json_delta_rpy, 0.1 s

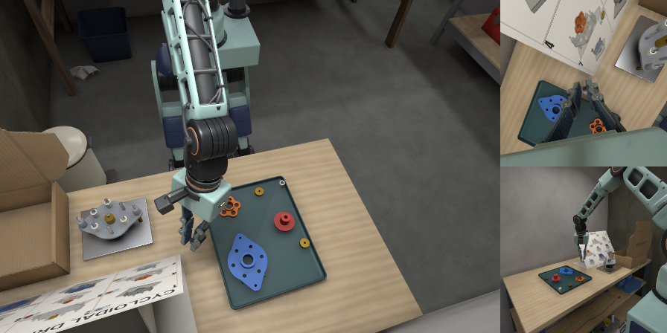R 633 -144 114, 20 -22 -96, -75 -66 0, 14. Base. Camera 905 -142 806, -51 21 -83, 27 96 8

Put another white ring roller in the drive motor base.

{"arm": {"position": {"x": -10.0, "y": -21.2, "z": 5.5}, "rotation": {"roll": -2.3, "pitch": -1.7, "yaw": -1.2}, "grip": 0.00}}
